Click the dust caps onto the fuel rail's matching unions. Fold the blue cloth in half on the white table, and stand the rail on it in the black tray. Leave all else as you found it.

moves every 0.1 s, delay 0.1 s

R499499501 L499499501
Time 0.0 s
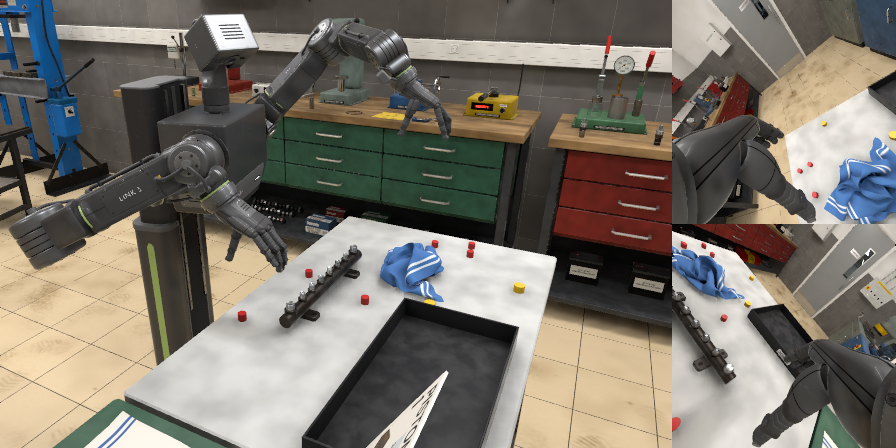C523 R465602456500600500597500477081t513490603i518589604m503590605r489590602l476588586e375591457 L551565539500600500403500522081t513510603i518411604m503410605r489410602l476412586e498522615

R499498501 L499498501
R499494501e500494500 L499494501e500495499
R499487501e500488500 L499488502e500488500
R499480502e500480500 L499480502e500480500
R499474502e501476500 L499474502e500476500
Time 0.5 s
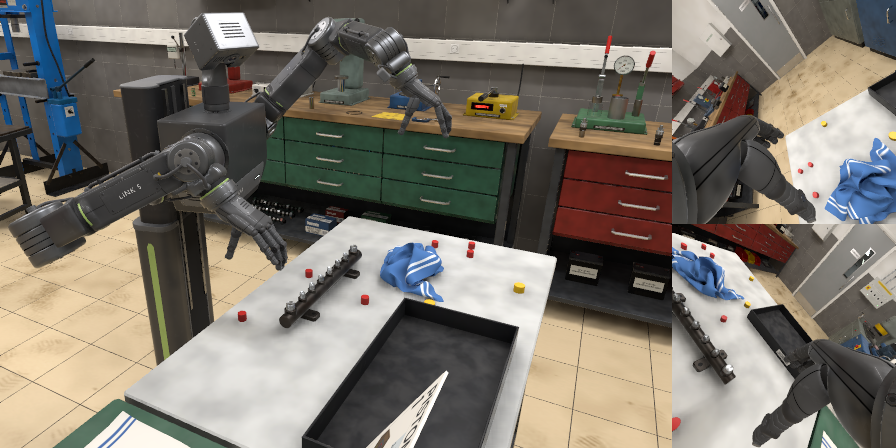C523 R465600456500600500597500478081t513490603i518589604m503590605r489590602l476588586e375588457 L551563539500600500403500522081t513510603i518411604m503410605r489410602l476412586e497518615

R499469502e502473498 L499469501e500474499
R500468501e503472498 L499468501e500474499
R500470501e502473498 L499470501e500474499
R499473501e501474499 L499473502e500474499
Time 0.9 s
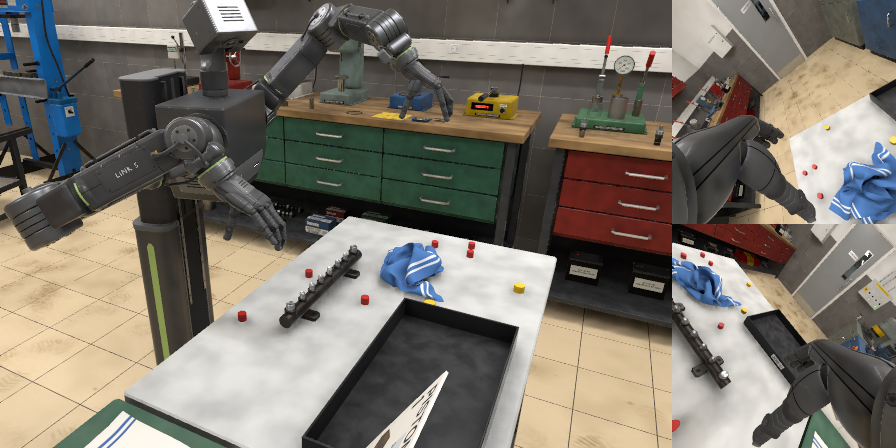C523 R465589456500600500597500478081t513490603i518589604m503590605r489590602l476588586e375578456 L551552539500600500403500522081t513510603i518411604m503410605r489410602l476412586e497509615

R499473501e500474500 L499474502e500475499
R499475501e500475500 L499475502e500475499
R499474501e500475500 L499474501e501475499
R499474501e500474500 L499474501e501474499
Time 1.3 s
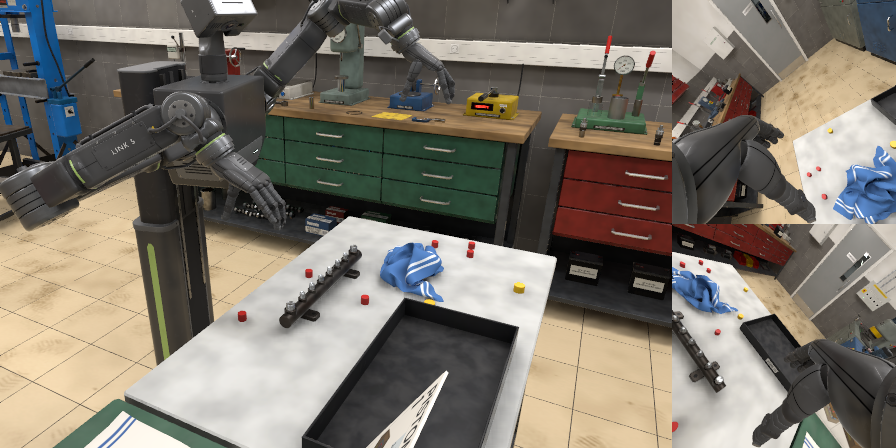C523 R465580456500600500597500478081t513490603i518589604m503590605r489590602l476588586e375569456 L551543539500600500402500522081t513510603i518411604m503410605r489410602l476412586e497500615

R499473501e500473500 L499473501e501474499
R499473502e500473500 L499473502e500474499
R499473502e500474500 L499473502e500475499
R499474502e500475500 L499474502e500475499
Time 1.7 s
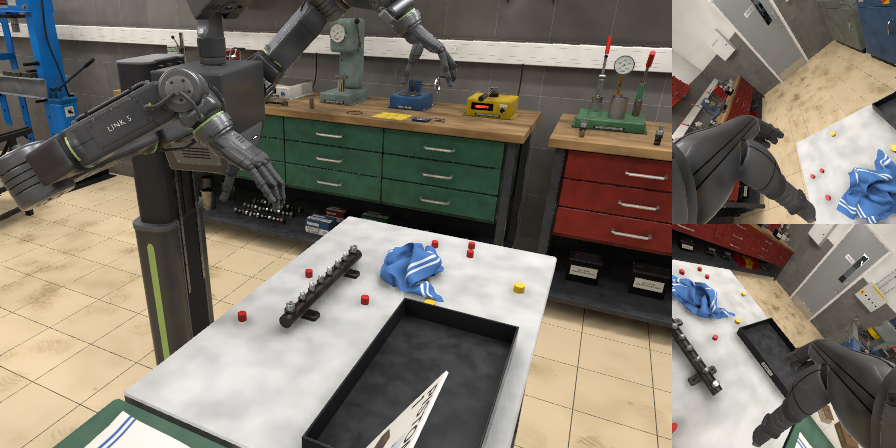C523 R465571456500600500597500477081t513490603i518589604m503590605r489590602l476588586e375560457 L551534539500600500403500522081t513510603i518411604m503410605r489410602l476412586e497491615

R499474501e501475500 L499474501e500475499
R499474501e500475500 L499475501e501475499
R499474501e500474500 L499475501e501475499
R499474501e500474500 L499474502e501475500
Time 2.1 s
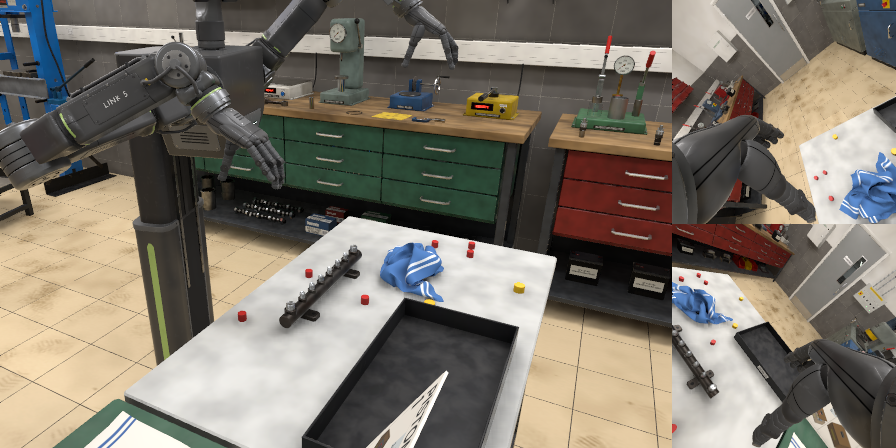C523 R465562456500600500597500477081t513490603i518589604m503590605r489590602l476588586e375551457 L551525539500600500403500522081t513510603i518411604m503410605r489410602l476412586e497482615

R499476502e500475500 L499476502e500475500
R499480502e498476502 L499480502e501476500
R499487502e498483502 L499487502e501482499
R499493501
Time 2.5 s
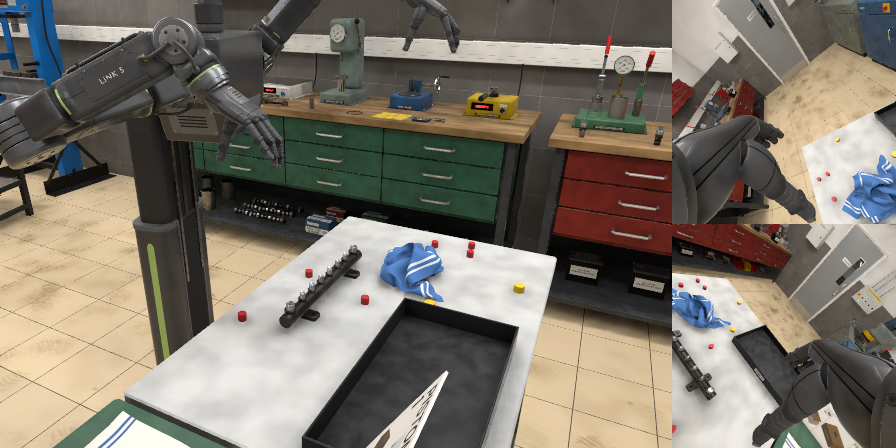C523 R465554456500600500597500477081t513490603i518589604m503590605r489590602l476588586e375543457 L551517539500600500403500522081t513510603i518411604m503410605r489410602l476412586e498473615

hold
hold
L499498501
hold
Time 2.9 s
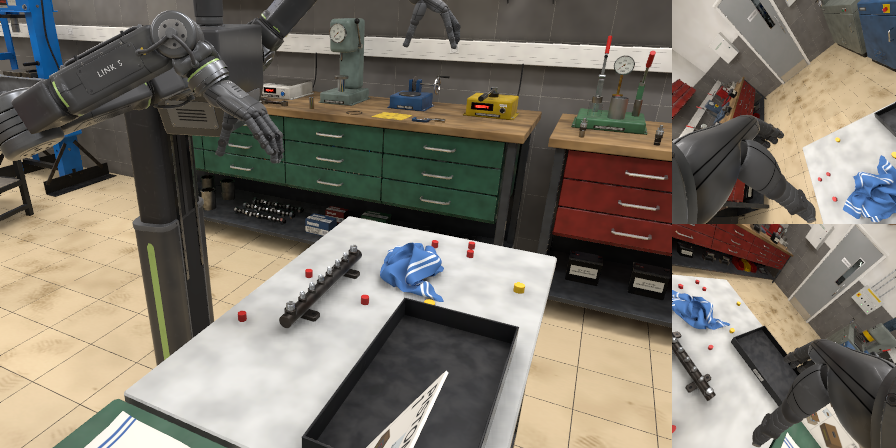C523 R465553456500600500597500477081t513490603i518589604m503590605r489590602l476588586e375542457 L551517539500600500403500522081t513510603i518411604m503410605r489410602l476412586e498473615

hold
B500500498
B503501491
B507503479
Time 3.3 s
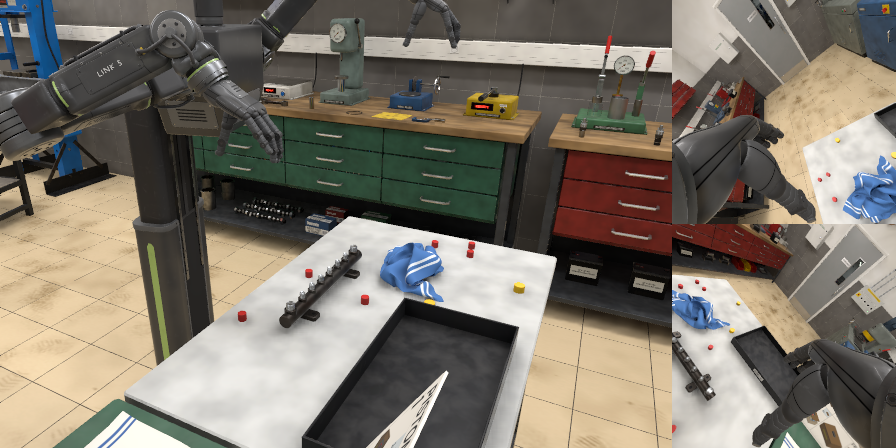C523 R464553456500600500597500477081t513490603i518589604m503590605r489590602l476588586e374542458 L550516538500600500403500523081t513510603i518411604m503410605r489410602l476412586e498473614

B512505465
B516506452
B519507441
B521508432
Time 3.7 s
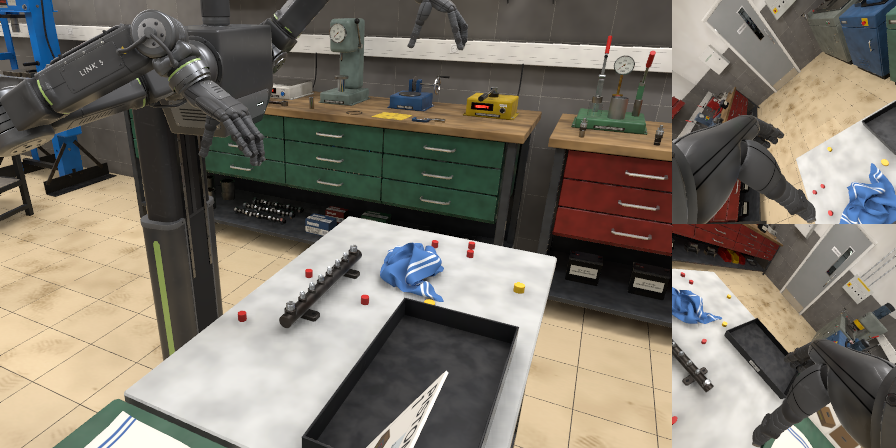C523 R455553451500600500593500464081t513490603i518589604m503590605r489590602l476588586e366542465 L552516522500600500407500536081t513510603i518411604m503410605r489410602l476412586e510473604

B524508426
B525509423
B525509422
B524509424
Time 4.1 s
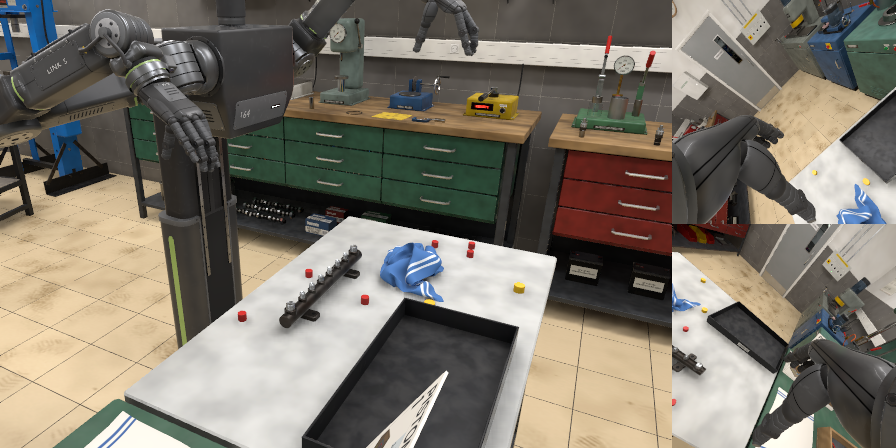C523 R436553446500600500582500442081t513490603i518589604m503590605r489590602l476588586e354542479 L547516490500600500418500558081t513510603i518411604m503410605r489410602l476412586e525473583

B523508429
B521507437
B517506447
B513505459
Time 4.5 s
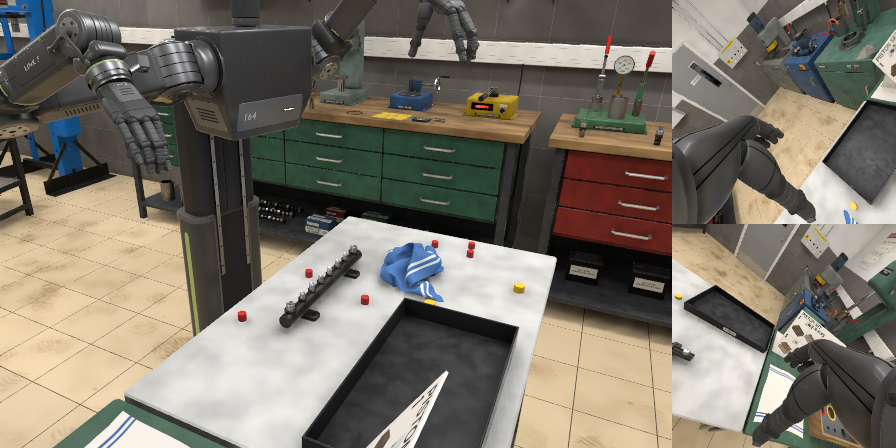C523 R424553445500600500571500430081t513490603i518589604m503590605r489590602l476588586e347543493 L541516471500600500428500570081t513510603i518411604m503410605r489410602l476412586e534473564

B509504472
B505502486
hold
hold
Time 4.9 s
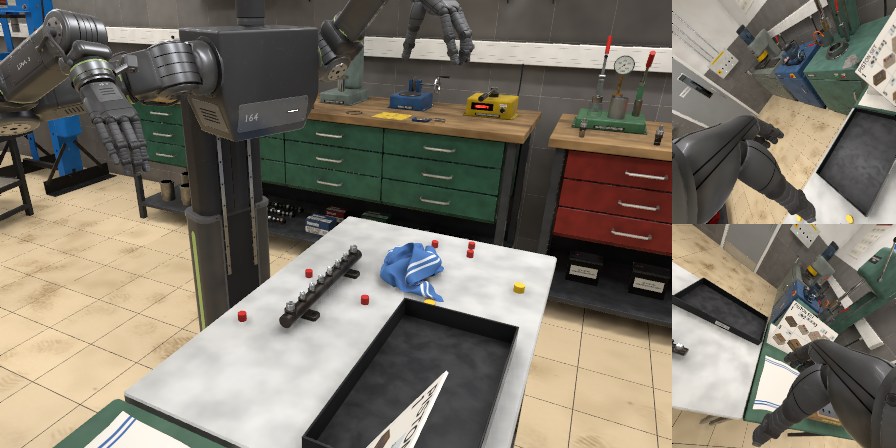C523 R419553446500600500568500426081t513490603i518589604m503590605r489590602l476588586e346543498 L538516465500600500432500574081t513510603i518411604m503410605r489410602l476412586e537473558

hold
hold
hold
hold
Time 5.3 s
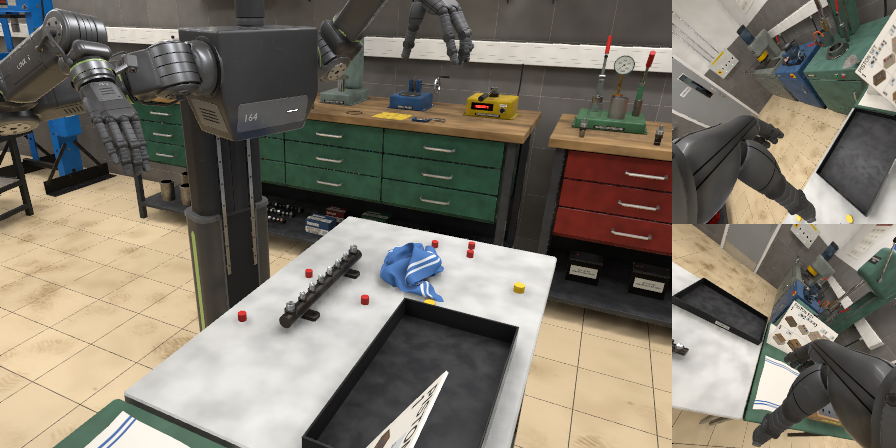C523 R419553445500600500568500426081t513490603i518589604m503590605r489590602l476588586e346542497 L538516465500600500432500573081t513510603i518411604m503410605r489410602l476412586e537473558

hold
R500499502
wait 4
Rr500497501
Ri501500500m501500500r500480500l501490505
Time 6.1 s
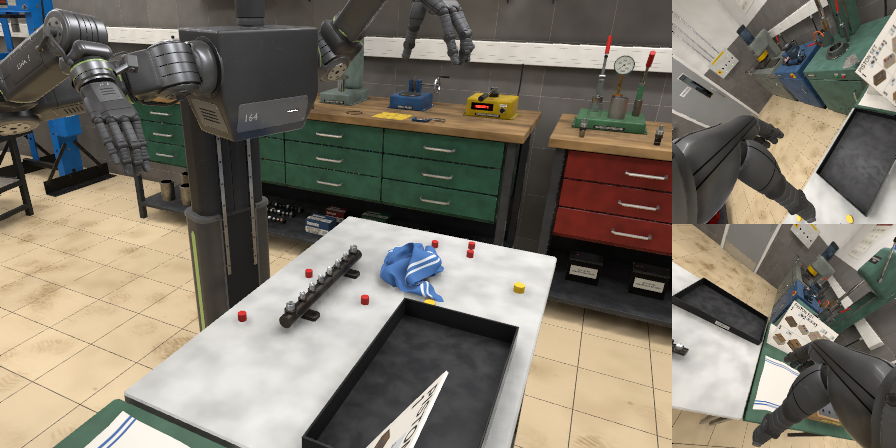C523 R420553445500600500568500426081t513490603i518589604m503590605r489588603l476588586e346542497 L538516465500600500432500573081t513510603i518411604m503410605r489410602l476412586e537473558

Ri502500500r501451484l504464503
Rm502500500r502449462l506447484
Rr502466457l505457462
Rr501490469l502480462
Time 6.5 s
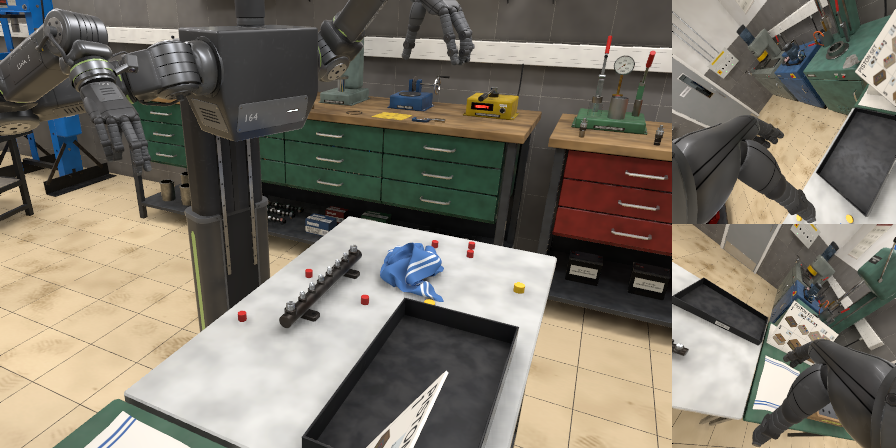C523 R419553445500600500568500426081t513490603i520589604m505590605r491534564l482532564e346542497 L538516465500600500432500573081t513510603i518411604m503410605r489410602l476412586e537473558

Rl501497480
Rl500501493
R502503501t500503501i500493501m500496500r500500497 L501502505t500497501i500504501m500504500r500504500l500503502
R508514498500498500500t500509501i500488501m500491500r500500498 L506512515500501500500t500491501i500509501m500509500r500510500l500507504
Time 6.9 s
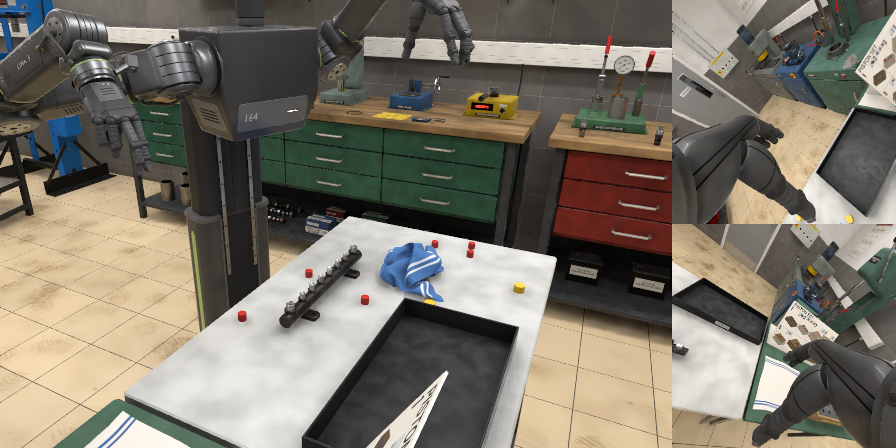C523 R420554445500600500568500426081t513490603i520587605m505589605r491534557l482533551e346542497 L538516466500600500432500573081t513510603i518412605m503411605r489411602l476413586e537473558

R516528495500496500500t500511501i500486501m500488500l500500499e504507493 L511523526500502500500t500488501i500512501m500512500r500512500l500509504
R523541492500494500500t500511500i500488500m500488500e509516487 L516533537500503500500t500488500i500512500m500512500r500512500l501510504
R528549491499492500500t500511500i500489500m500488500e512522484 L520539544500504500500t500489500i500511500m500512500r500512500l501509503
R530553490499492500500t500512500i500489500m500488500e514524482 L520542547500504500500t500489500i500511500m500512500r500512500l500510502
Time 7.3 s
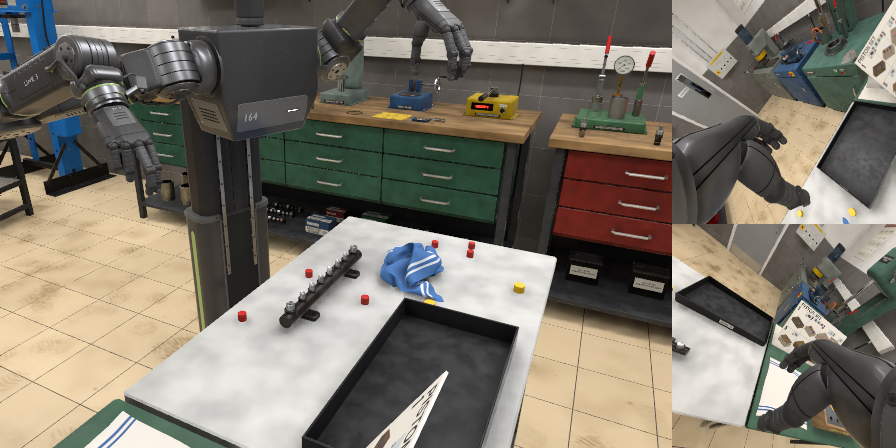C523 R426566442500600501572500431057t513503604i520571606m505574605r491534555l482533550e348546493 L543527476501600500434500576057t513496604i518427605m503426605r490426602l477424591e544473568

R530554490499492500500t500514500i500490500m500488500e515519481 L520544547500504501500t500487500i500511500m500512500r500512500l500513501
R530554490499492500500t500511500i500495500m500493500e514515480 L519544547501504501500t500497500i500501500m500501500r500505500l500506500e531523539
R530555492499491500500t500504500i500496500m500495500e513505478 L520544547501504501500t501487498i500506499m500502499r500504500l500505499e534531540
R530555498499491500500t500503500m500497500e512497477 L520544547501504500500t500499500i500504500m500503500r500503500l500500499e535540542
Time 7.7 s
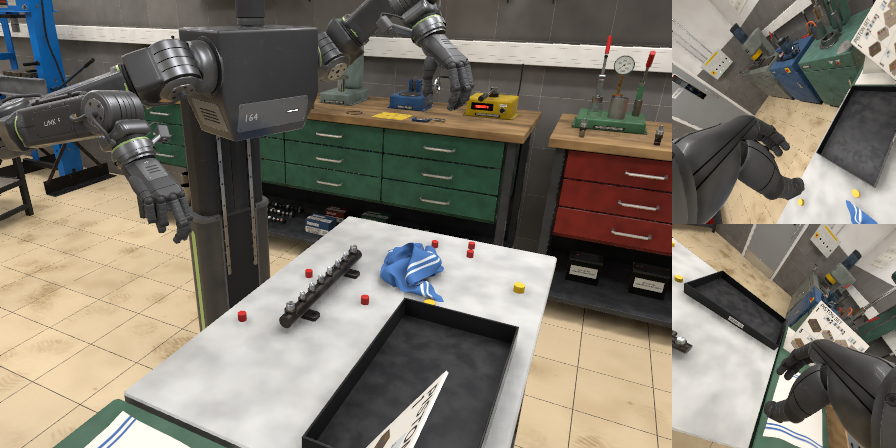C523 R438588438499600501580501440034t513516605i520561606m505563605r491534555l482533550e353552486 L551544494500600500439500579036t513483604i518436605m503434605r490436602l477435592e555481582

R528553506499490499500t500503499i500496499m500497499e511490476 L521543547500503500500t500497500l500503500e533546544
R523546515499487499500t500499500i500499500m500499500 L520544547500503500500t499500500m500504500e528551546
R517538522500483499500t500501500i500501500 L520544548500503500500t500490498i500505499e522554548
R513529527500480499500 L520544547501504500500t500501500i500501500e516557550
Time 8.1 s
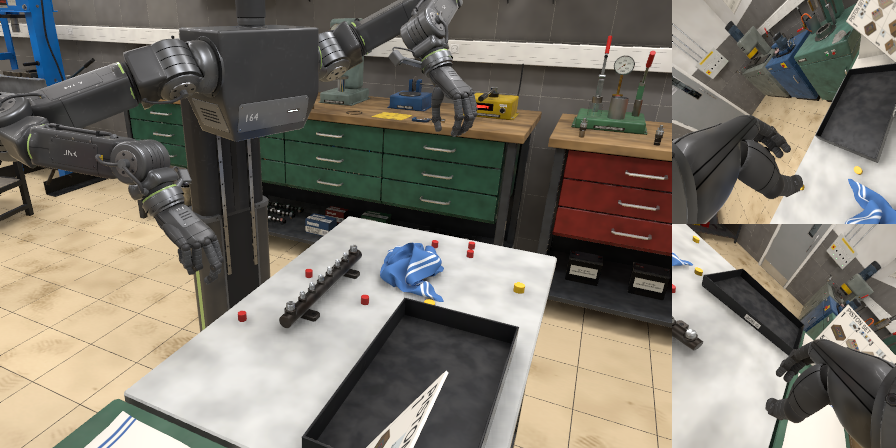C523 R446603441500600500587500451031t513517604i520560605m505561605r491534555l482533550e356548479 L558558508500600499442501581030t513481604i518440605m503438605r490439602l477437592e566498599

R510524530500479500500i500501500m500499500 L520543547501504500500t500501500i500499500m500501500e508555551
R508521534500478500500e505494491 L520544547501504500500t500504501e500554552
R506520538500478500500e504500495 L520544547500504500500i500499500
R505518542500478499500 L520544547500504500500
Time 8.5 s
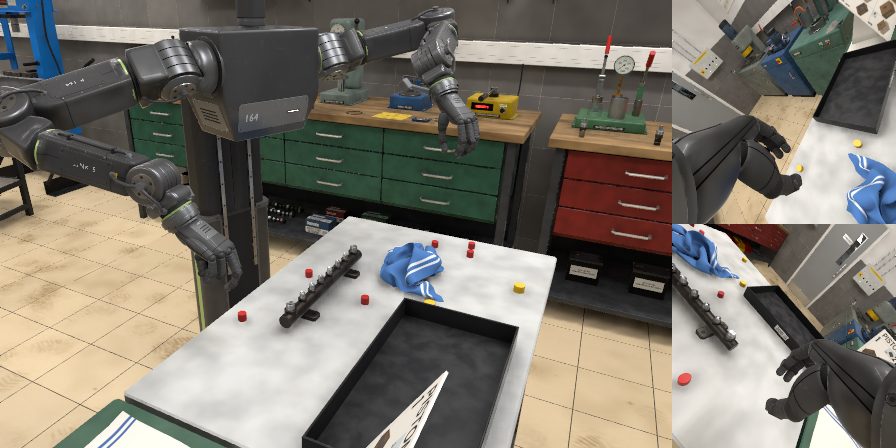C523 R449611453499600500597501476030t513518604i520561605m505561605r491534555l482533550e358546476 L565574524500600500446500584030t513482604i518439605m504439605r490439602l477438592e567517617

R504517544500478499500 L519543547500504500500
R504516544500478500500 L519543546500503500500
R503519542501479500500 L520544546500503500500
R503524537501480500500 L520544546501503500500
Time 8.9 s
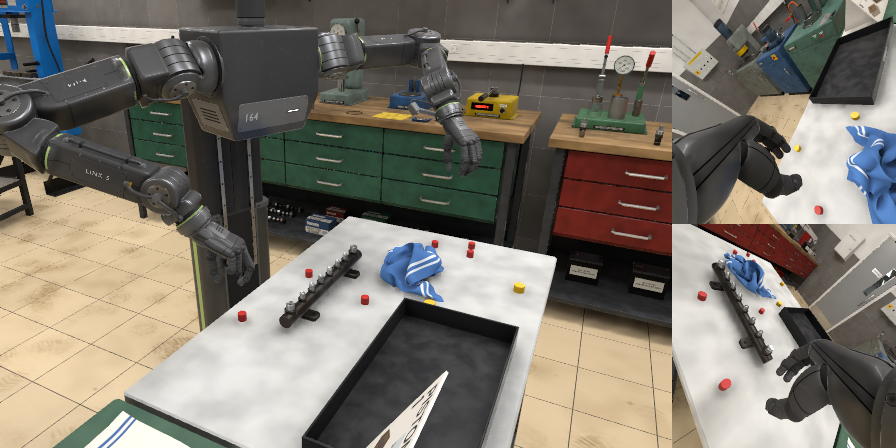C523 R451617468500600499600500502030t513518604i520561605m505560605r491534555l482533550e361544471 L573589540500600499450500587030t513482604i518439605m504439605r490439602l477438592e560529634

R502530530501484500500 L519542545501504500500
R502533521501490500500 L516535539e482509522
R501531513 L512527530500502499500e488503514
R500520506500498500500 L506515517
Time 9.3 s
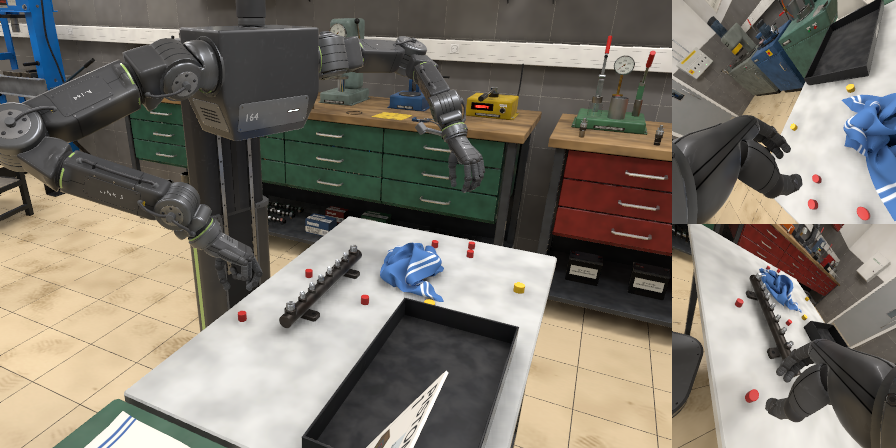C523 R452628476500600500599500517030t513518604i520561605m505560605r491534555l482533550e362555475 L579602554500600500453500588030t513482604i518439605m504439605r490439602l477438592e553533643

hold
R499502500 L500501501500500500500
hold
hold
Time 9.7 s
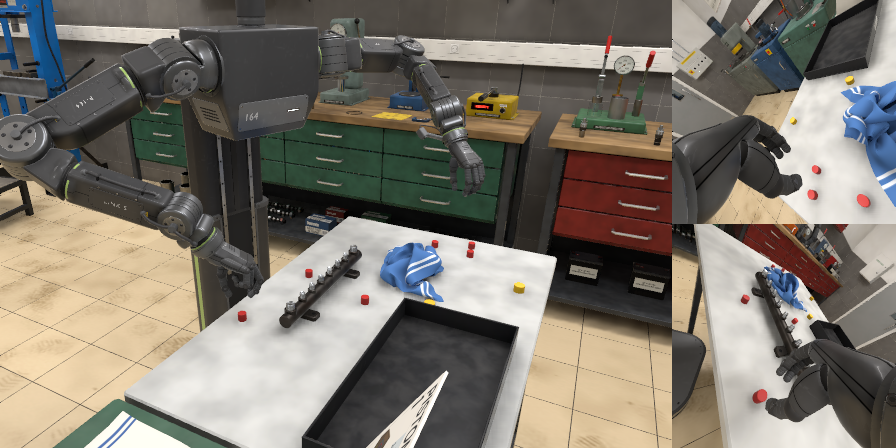C523 R452631477500600500598500518030t513518604i520561605m505560605r491534555l482533550e362557476 L580604555500600500454500589030t513482604i518439605m504439605r490439602l477438592e552533644

L499499501
hold
R499499500
hold
hold
R499499501
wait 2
R499512500
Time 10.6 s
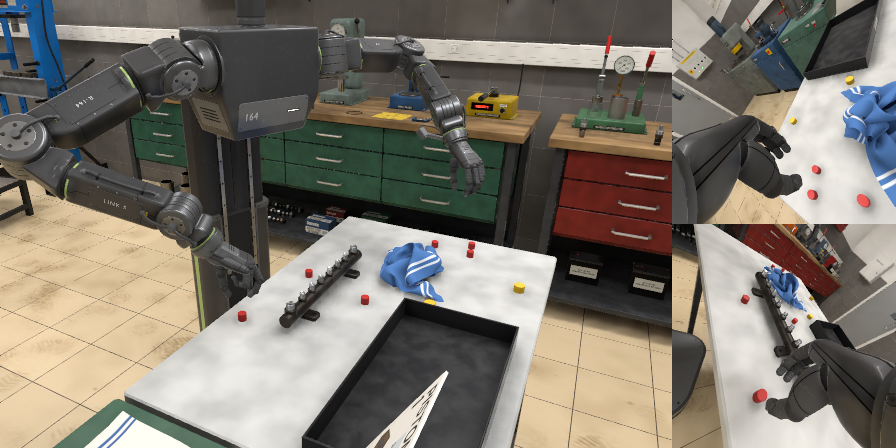C523 R452631477500600500598500518030t513518604i520561605m505560605r491534555l482533550e362557476 L580604555500600500454500589030t513482604i518439605m504439605r490439602l477438592e552533644

R500525500
R501534500
R501532501
R500522501
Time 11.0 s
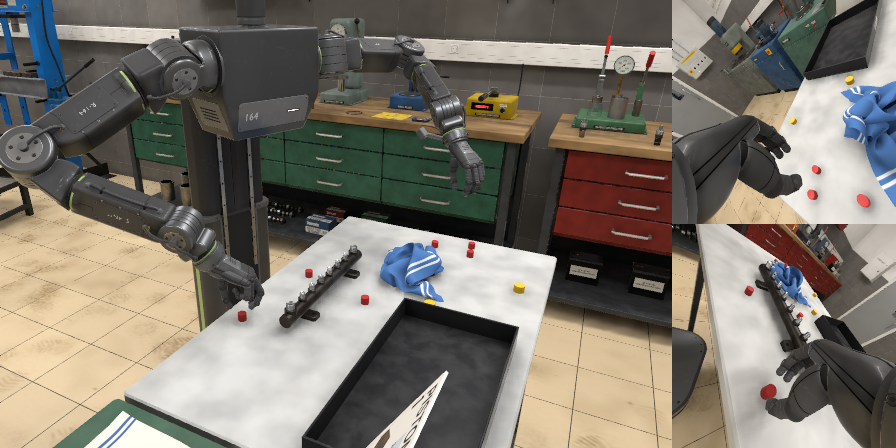C523 R453640476500600500598500518030t513518604i520561605m505560605r491534555l482533550e364565479 L580604555500600500454500589030t513482604i518439605m504439605r490439602l477438592e552533644

hold
hold
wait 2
Rt500505500i500495500m500495500
hold
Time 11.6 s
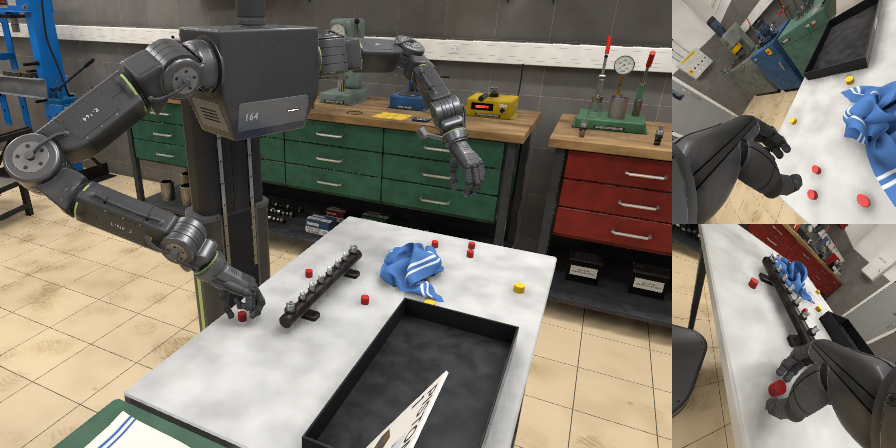C523 R453643476500600500598500518028t513519604i520560605m505560605r491534555l482533550e365566480 L580604555500600500454500589030t513482604i518439605m504439605r490439602l477438592e552533644

Ri500495500m500495500
Rt500504500i500495500m500495500
Rt500504500i500495500m500495500
Rt500504500i500495500m500495500
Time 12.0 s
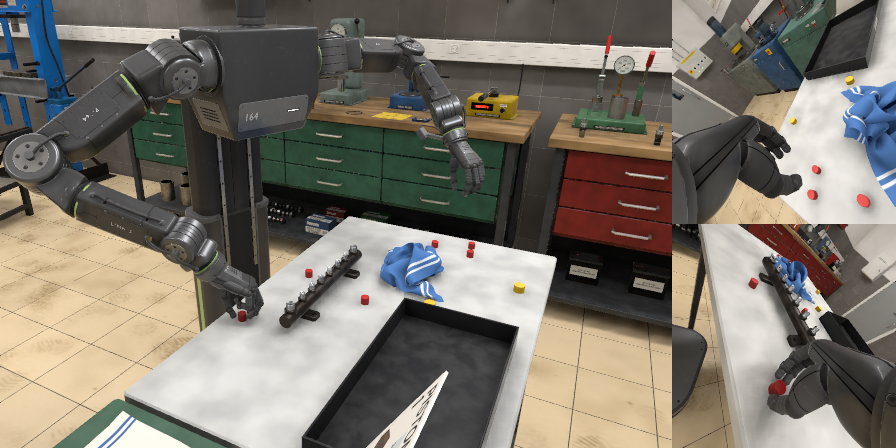C523 R453643476500600500598500518016t513524604i520553606m505553605r491534555l482533550e365566480 L580604555500600500454500589030t513482604i518439605m504439605r490439602l477438592e552533644

Rt500504500i500494500m500495500
Rt499500500i500494500m500497500
Rt500503499i500498499m500499499
Rt500509497i499498498m500497498r500500498l501500498
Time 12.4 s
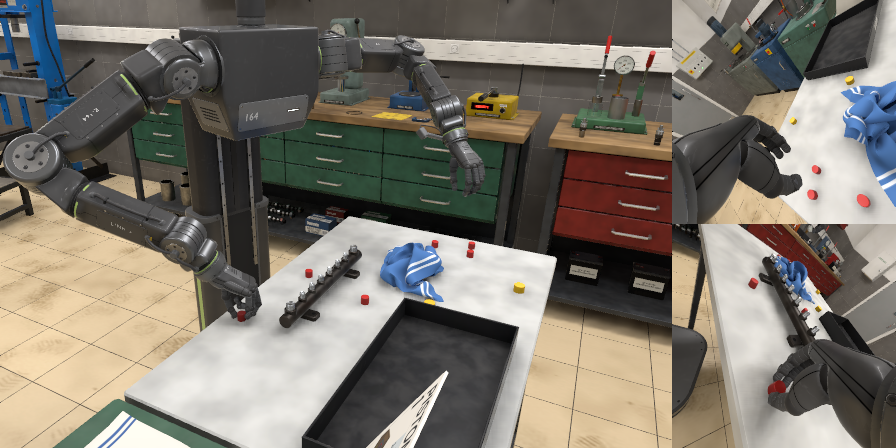C523 R453643476500600500598500518013t513524605i520549606m505550606r491534555l482533550e365566480 L580604555500600500454500589030t513482604i518439605m504439605r490439602l477438592e552533644

Rt501512496
Rt501509498r500500497
R499492501i500496499m500496498l501500498
R499479500r500500498
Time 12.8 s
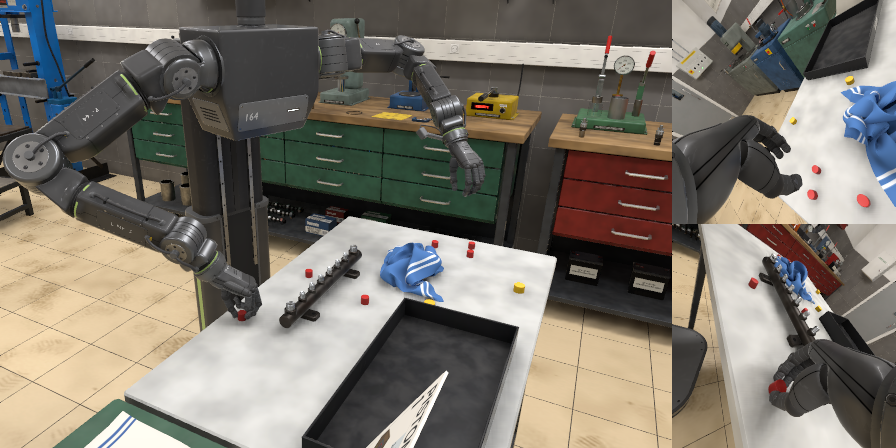C523 R453643476500600500598500518011t513527604i520551605m505551605r491534553l482533548e365566480 L580604555500600500454500589030t513482604i518439605m504439605r490439602l477438592e552533644

R500462500i499495499r500500498l500500498
R501449500e492466484
R510448502500501500500t501509498r500500498l500500498
R526456506501503500500r500500498
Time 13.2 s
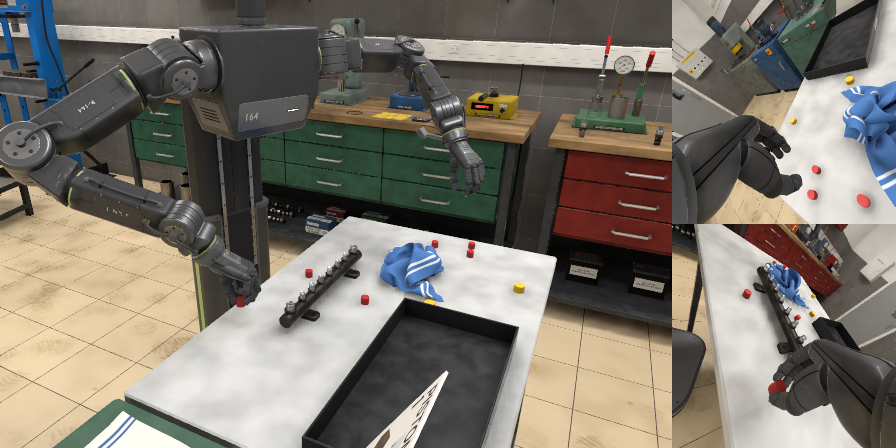C523 R454627476500600500598501517011t513527604i520550605m506550605r492533551l482533546e362557475 L580604555500600500454500589030t513482604i518439605m504439605r490439602l477438592e552533644

R542470508500506500500r500500498l501501498
R554484509500507499500r500501498
R559495510500507499500
R560501510500507499500t500508497l500501499
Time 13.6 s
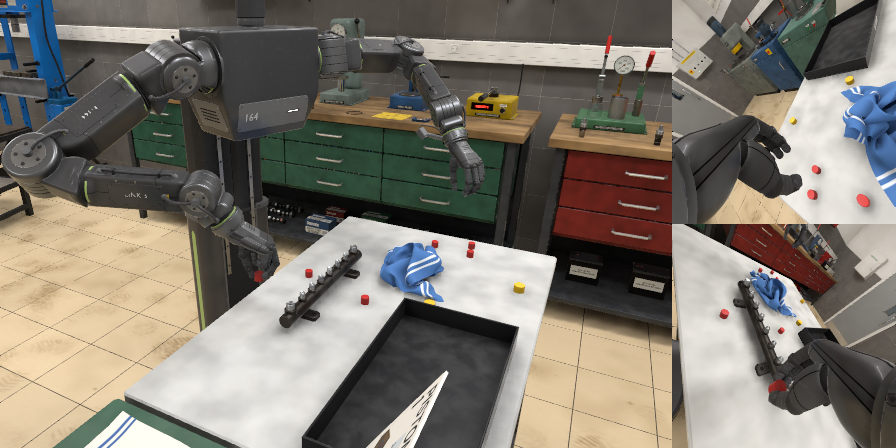C523 R468620478500600500599500511011t513527605i520550605m506550605r492534549l482534544e374575478 L580604555500600500454500589030t513482604i518439605m504439605r490439602l477438592e552533644

R549507509500506500500
R531515506
R514517504r500501499l500501499
R504512502
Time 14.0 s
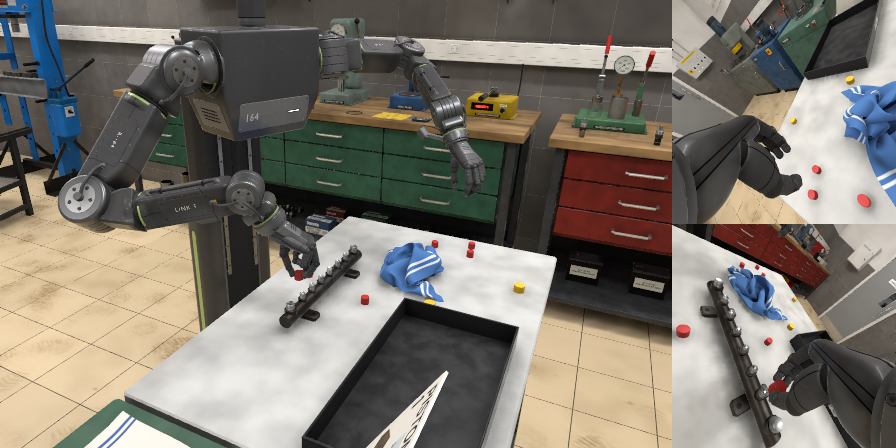C523 R484624481499600500600501504011t513527604i520550605m506550605r492534548l482535544e387588481 L580604555500600500454500589030t513482604i518439605m504439605r490439602l477438592e552533644

hold
hold
Rr499501499
hold
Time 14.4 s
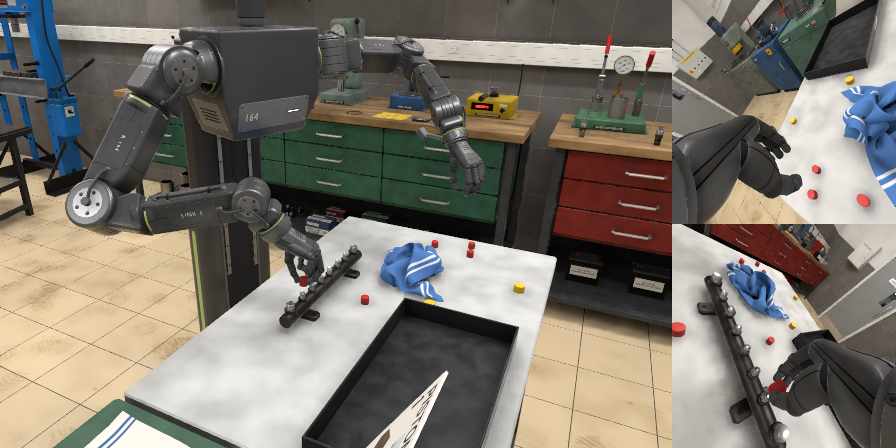C523 R485626481500600500600500504011t513527604i520550605m506550605r492535547l482535543e388588481 L580604556500600500454500589030t513482604i518439605m504439605r490439602l477438592e552533644

R498502499
R496505498
R496508497
R497509498
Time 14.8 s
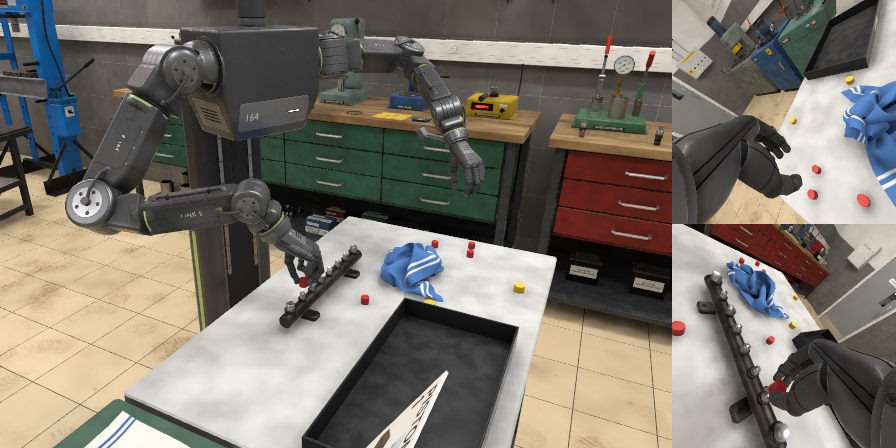C523 R484627481500600500600500504011t513527604i520550605m506550605r491536547l482536543e387588482 L580604556500600500454500589030t513482604i518439605m504439605r490439602l477438592e552533644

R498509499
R499508500
R499506501
R499504501
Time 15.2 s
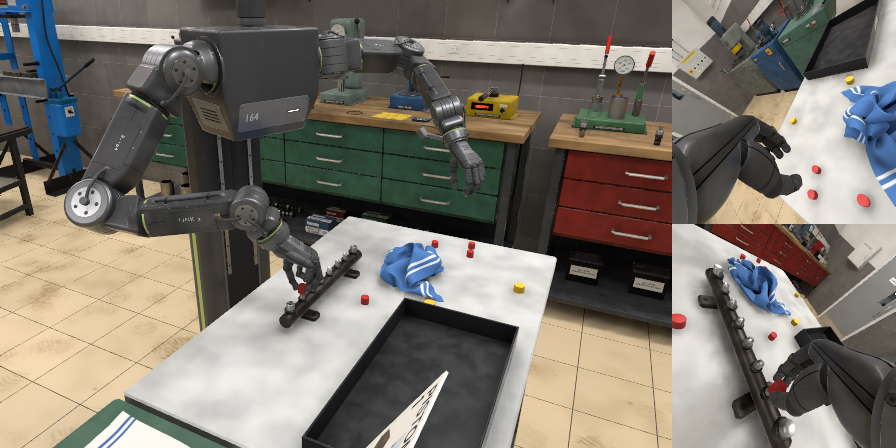C523 R484630480500600500600500504011t513527604i520550605m506550605r491536547l482536543e387588482 L580604555500600500454500589030t513482604i518439605m504439605r490439602l477438592e552533644

hold
hold
hold
R499503500t500510497i499494498m499495498
